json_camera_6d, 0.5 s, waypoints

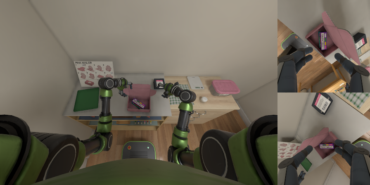R 180 -12 742, -26 9 96, 62 78 9, 58, tips 0 -38 145, 12 37 146, -12 37 147. L -90 -11 766, 27 43 86, 66 -73 16, 57, tips 0 38 145, 12 -37 146, -12 -37 146. Base. Head 0 57. Camera 1787, 0 -54 -84
{"right": {"position": [0.180, -0.012, 0.742], "rotation": [0.740, -0.621, 0.260, 0.620, 0.779, 0.094], "gripper": 0.058, "thumb": [0.000, -0.038, 0.145], "index": [0.012, 0.037, 0.146], "middle": [-0.012, 0.037, 0.147]}, "left": {"position": [-0.090, -0.011, 0.766], "rotation": [-0.699, -0.529, 0.481, 0.664, -0.730, 0.161], "gripper": 0.057, "thumb": [0.000, 0.038, 0.145], "index": [0.012, -0.037, 0.146], "middle": [-0.012, -0.037, 0.146]}, "base": [0.000, 0.000, 0.000], "head": [0.001, 1.000]}

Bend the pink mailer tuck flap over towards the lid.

{"right": {"position": [0.148, -0.040, 0.787], "rotation": [0.787, -0.429, 0.444, 0.383, 0.903, 0.194], "gripper": 0.058, "thumb": [0.000, -0.038, 0.145], "index": [0.012, 0.037, 0.146], "middle": [-0.012, 0.037, 0.147]}, "left": {"position": [-0.137, -0.055, 0.795], "rotation": [-0.709, -0.505, 0.492, 0.460, -0.860, -0.220], "gripper": 0.057, "thumb": [0.000, 0.038, 0.145], "index": [0.012, -0.037, 0.146], "middle": [-0.012, -0.037, 0.146]}, "base": [0.000, 0.000, 0.000], "head": [0.003, 1.000]}
